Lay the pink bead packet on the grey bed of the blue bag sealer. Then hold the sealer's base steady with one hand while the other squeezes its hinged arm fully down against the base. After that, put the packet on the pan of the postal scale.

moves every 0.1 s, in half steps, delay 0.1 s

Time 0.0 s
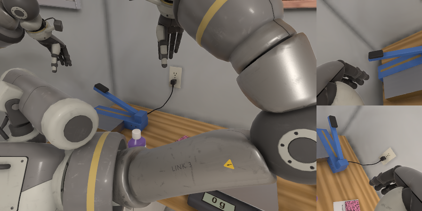C526 R506520358500600500498500600081t513490603i518589604m503590605r489590602l476588586e543530290 L419535397500600500502500400081t513510603i518411604m503411605r489410602l476412586e349529375

hold
Rt500499500i500502500
Rt500493497i500508496m500505498r500502499
Rt499487493i500515491m500512493r500508496l500504497
Rt500483488i500518487m500516489r500515490l499508494
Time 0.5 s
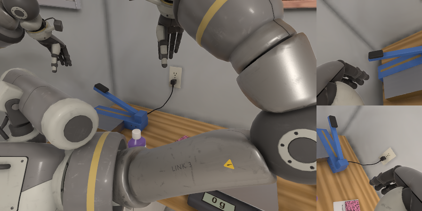C526 R506520358500600500498500600081t512487602i518590604m503591605r489590602l476588586e543530290 L419535397500600500502500400081t513510603i518411604m503411605r489410602l476412586e349529375

Rt499486489i500515489m500515489r500516489l498514487
Ri500510490m500510492r500510492l498515486
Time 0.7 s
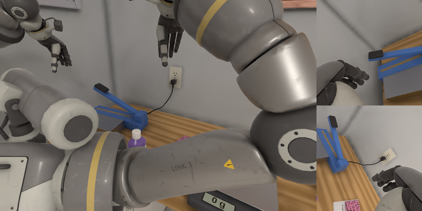C526 R506520358500600500498500600081t512477597i518602598m503601599r489598598l476590584e543530290 L419535397500600500502500400081t513510603i518411604m503411605r489410602l476412586e349529375

Rt501496496i500504496r500507494
hold
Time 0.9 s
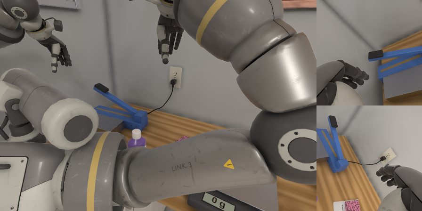C526 R506520358500600500498500600081t512470590i518609591m503609593r489607591l475600576e543530290 L419535397500600500502500400081t513510603i518411604m503411605r489410602l476412586e349529375

Rl499502497
hold
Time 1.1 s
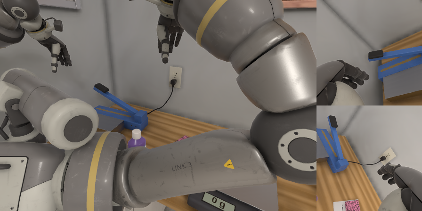C526 R506520358500600500498500600081t513469589i518610590m503610591r489610588l474604571e543530290 L419535397500600500502500400081t513510603i518411604m503411605r489410602l476412586e349529375

R504502502
R512504504500500502500
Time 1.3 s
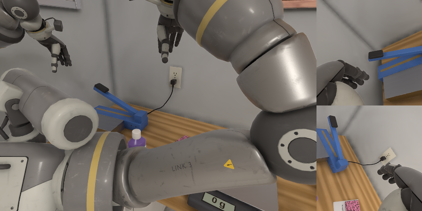C526 R506520358500600500498500600081t513469589i518610590m503611591r489611588l474604571e543530290 L419535397500600500502500400081t513510603i518411604m503411605r489410602l476412586e349529375

R520506509502498504500e506510496
R526510511502498504500e506514494
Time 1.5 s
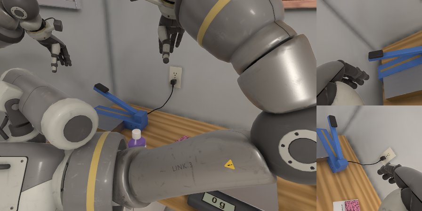C526 R507520358500600500498500600081t513468589i518610590m503611591r489611588l474604572e544531290 L419535397500600500502500400081t513510603i518411604m503411605r489410602l476412586e349529375

R530512513502498506500e510518496
R537518517502498506500e514522499
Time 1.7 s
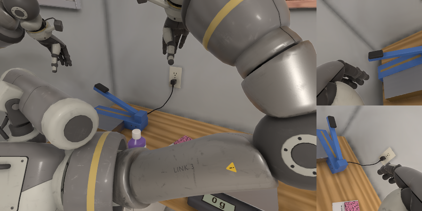C526 R510521359498600501497499600081t513468589i518610590m503611591r489611588l474604572e545532289 L419535397500600500502500400081t513510603i518411604m503411605r489410602l476412586e349529375

R545522522502496506500e516526499
R549528524502496508500e516530499
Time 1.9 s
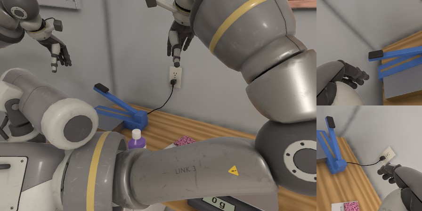C526 R514523361495600502496498600081t513468589i518610590m503611591r489611588l474604572e546535289 L419535397500600500502500400081t513510603i518411604m503411605r489410602l476412586e349529375

R551534526502496508500e518534499
R553540530504494508500e520538503
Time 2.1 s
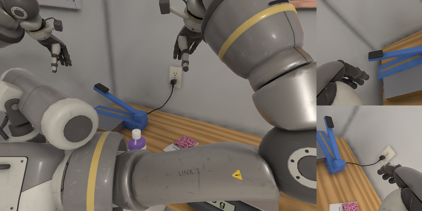C526 R519526364492600502495498600081t513468589i518610590m503611591r489611588l474604572e548538289 L419535397500600500502500400081t513510603i518411604m503411605r489410602l476412586e349529375

R555546532504492508500e522540505
R557554536504492508500e522542507
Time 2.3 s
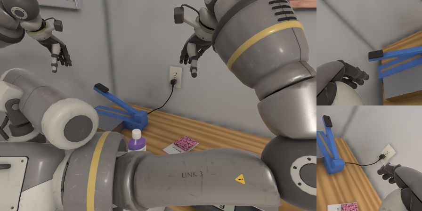C526 R525531367489599503493496600081t513468589i518610590m503611591r489611588l474604571e550542289 L419535397500600500502500400081t513510603i518411604m503411605r489410602l476412586e349529375

R555560540504492508500e520544509
R550566542502490506500e519544515
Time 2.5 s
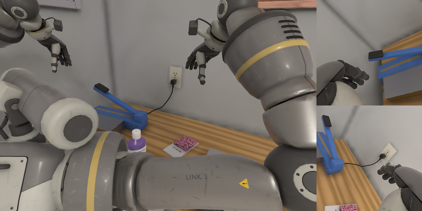C526 R531536371485599504490494599081t513468589i518610590m503611591r489611588l474604571e553547290 L419535397500600500502500400081t513510603i518411604m503411605r489410602l476412586e349529375

R546574546502488506500e519544517
R540580548504488504500e519546519
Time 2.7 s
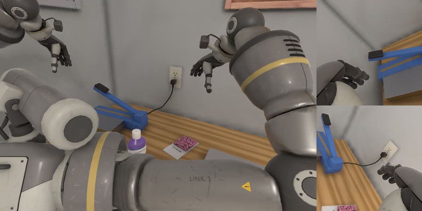C526 R536544376483598504486493599081t513468589i518610590m503611591r489611588l474604571e555552292 L419535397500600500502500400081t513510603i518411604m503411605r489410602l476412586e349530375

R534584549504486502500e517544523
R526588551502484502500e517544531
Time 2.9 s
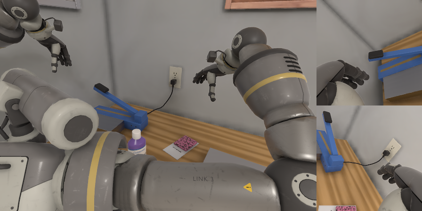C526 R541552381480598505482492598081t513468589i518610590m503611591r489611588l474604571e557557294 L419535397500600500502500400081t513510603i518411604m503411605r489410602l476412586e349529375

R518590553500484500500e515540531
R510590552502484498500e513538532
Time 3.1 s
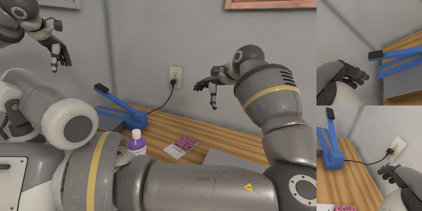C526 R544562387479598504475491596081t513468589i518610590m503611591r489611588l474604571e559562297 L419535397500600500502500400081t513510603i518411604m503411605r489410602l476412586e349529375

R504590548502482496500e511534532
R498590548502482496500e509530534
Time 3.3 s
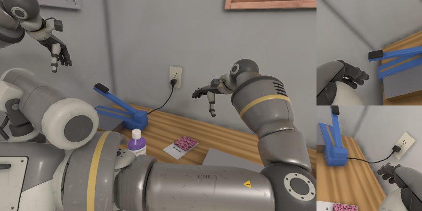C526 R545570391479598503471491595081t513468589i518610590m503611591r489611588l474605571e560566300 L419535397500600500502500400081t513510603i518411604m503411605r489410602l476412586e349529375

R492588546500482494500e507526532
R488584544500482494500e507526538
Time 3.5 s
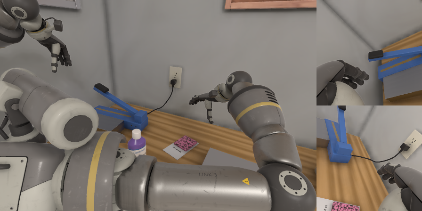C526 R545582398480598503462490592081t513468589i518610590m503611591r489611588l474605571e561570304 L419535397500600500502500400081t513510603i518411604m503411605r489410602l476412586e349529375

R485578539502482492500e505522534
R483572533502482490500l500501499e503514530
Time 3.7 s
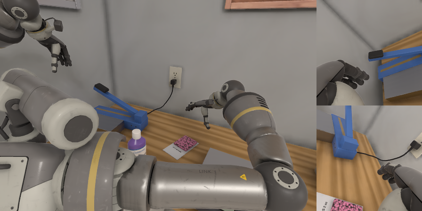C526 R544592403483598501456491589081t513468589i518610590m503611591r489611588l474605571e562573308 L419535397500600500502500400081t513510603i518411604m503411605r489410602l476412586e349529375

R481570529500482490500e505516532
R483564527500482492500e503514530
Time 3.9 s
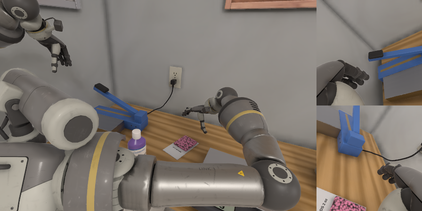C526 R542600407486599501449492586081t513468589i518610590m503611591r489611588l474605570e562574312 L419535397500600500502500400081t513510603i518411604m503411605r489410602l476412586e349529375

R485556523502484490500e503506526
R485550517502486490500e499504524
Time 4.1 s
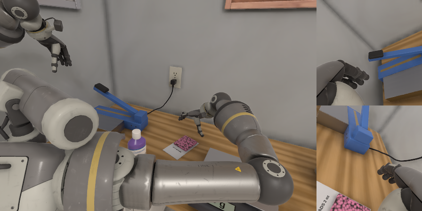C526 R540607410489599500443494582081t513468589i518610590m503611591r489611588l474605570e562576315 L419535397500600500502500400081t513510603i518411604m503411605r489410602l476412586e349529375

R485544515500486492500e499504520
R490538512500488492500e497502520
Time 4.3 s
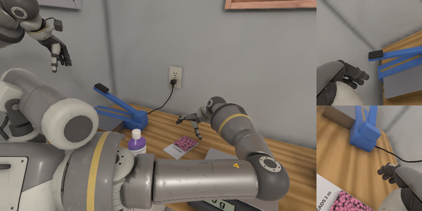C526 R539612412493600501438495579081t513468589i518610590m503611591r489611588l474605569e562576318 L419535397500600500502500400081t513510603i518411604m503411605r489410602l476412586e349529375

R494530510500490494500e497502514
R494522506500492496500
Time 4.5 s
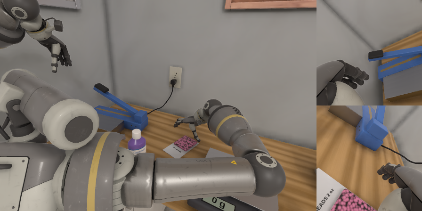C526 R538617413496600500434497576081t513468589i518610590m503611591r489611588l474605569e562577320 L419535397500600500502500400081t513510603i518411604m503410605r489410602l476412586e349530375

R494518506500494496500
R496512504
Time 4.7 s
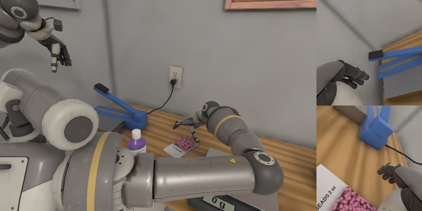C526 R537619414498600500432498573081t513468589i518610590m503611591r489611588l474605569e562577321 L419535397500600500502500400081t513510603i518411604m503411605r489410602l476412586e350530375

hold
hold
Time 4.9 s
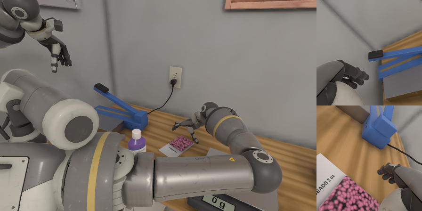C526 R537621415499600500431499572081t513468589i518610590m503611591r489611588l474605569e562577322 L419535397500600500502500400081t513510603i518411604m503411605r489410602l476412586e350530375

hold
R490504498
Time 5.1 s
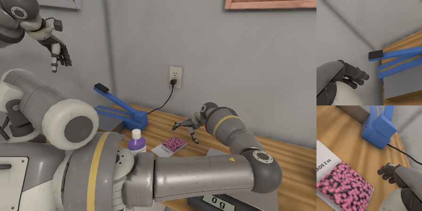C526 R536621415499600500431499572081t513468589i518610590m503611591r489611588l474605569e562577322 L419535397500600500502500400081t513510603i518411604m503411605r489410602l476412586e350530375

R476506497
R462510497502500498500
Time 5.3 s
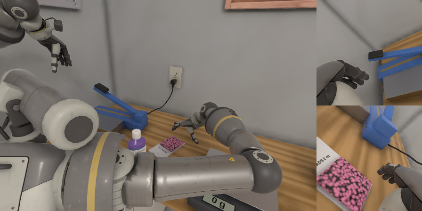C526 R536621414499600500431499572081t513468589i518610590m503611591r489611588l474605569e562577322 L419535397500600500502500400081t513510603i518411604m503411605r489410602l476412586e350530375

R452512496
R458512494
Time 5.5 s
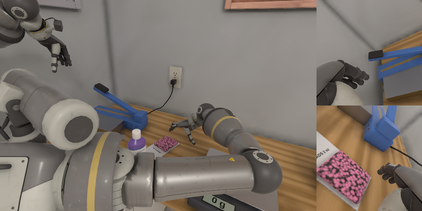C526 R532622414500600501431499572081t513468589i518610590m503611591r489611588l474605569e562577322 L419535397500600500502500400081t513510603i518411604m503411605r489410602l476412586e350530375

R470508497
R484504497
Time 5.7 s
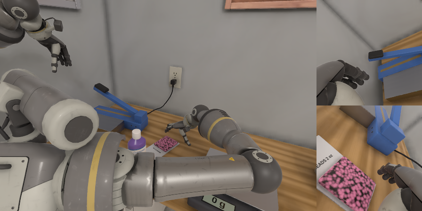C526 R527624414500600501431499572081t513468589i518610590m503611591r489611588l474605569e562577322 L419535397500600500502500400081t513510603i518411604m503411605r489410602l476412586e350530375

R496502500
hold
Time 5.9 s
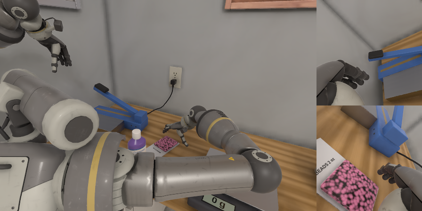C526 R525624413500600501431499572081t513468589i518610590m503611591r489611588l474605569e562577322 L419535397500600500502500400081t513510603i518411604m503411605r489410602l476412586e350530375

hold
R488500500500498500500
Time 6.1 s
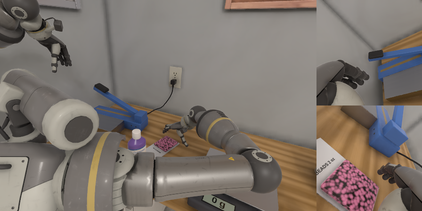C526 R525624413500600501431499572081t513468589i518610590m503611591r489611588l474605569e562577322 L419535397500600500502500400081t513510603i518411604m503411605r489410602l476412586e350530375

R476500499
R462500499500498500500
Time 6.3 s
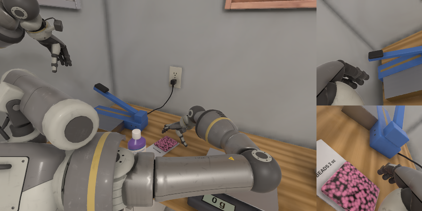C526 R523624413500600501430499572081t513468589i518610590m503611591r489611588l474605569e562577323 L419535397500600500502500400081t513510603i518411604m503411605r489410602l476412586e350530375

R454500498500496500500
R460500499
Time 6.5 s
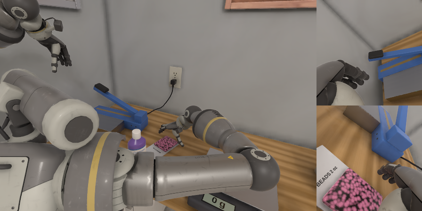C526 R519624413500600501430499571081t513468589i518610590m503611591r489611588l474605569e562577324 L419535397500600500502500400081t513510603i518411604m503411605r489410602l476412586e350530375

R470500499
R484500501
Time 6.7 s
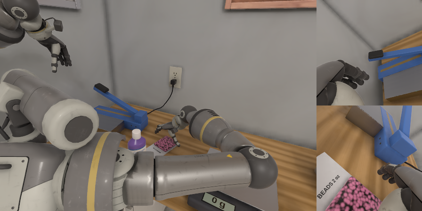C526 R515624413500600501429499571081t513468589i518610590m503611591r489611588l474605569e562577325 L419535397500600500502500400081t513510603i518411604m503411605r489410602l476412586e350530375

hold
hold
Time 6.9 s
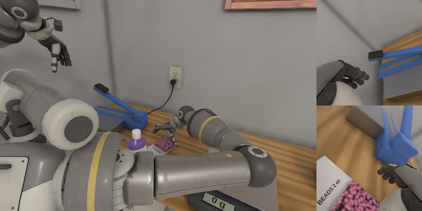C526 R513624413500600501429499571081t513468589i518610590m503611591r489611588l474605569e562577326 L419535397500600500502500400081t513510603i518411604m503411605r489410602l476412586e350530375

hold
R502512500t500502502i500498502m500498502r500499502l501498502
R502524500t500505505i500494505m500495505r500495504l502496505
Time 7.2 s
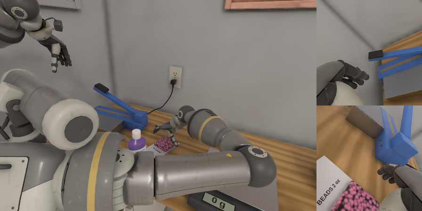C526 R513624413500600501429499571081t513468589i518610590m503611591r489611588l474605569e562577326 L419535397500600500502500400081t513510603i518411604m503411605r489410602l476412586e350530375

R502526500t500508507i500491507m500492507r500492507l502493507
R500522500500498500500t500510507i500489507m500490507r500490508l502492508
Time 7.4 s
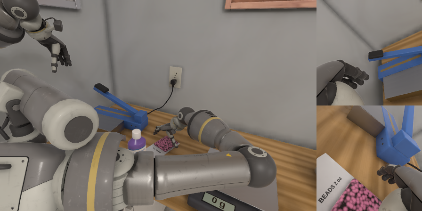C526 R513627413500600501429499571081t513470591i518608592m503609593r489609590l475603572e562578326 L419535397500600500502500400081t513510603i518411604m503411605r489410602l476412586e350530375

R500518500t500508506i500494504m500494504r500489507l501492508
R500514500t500506504i500495504m500494504r500494503l500497503
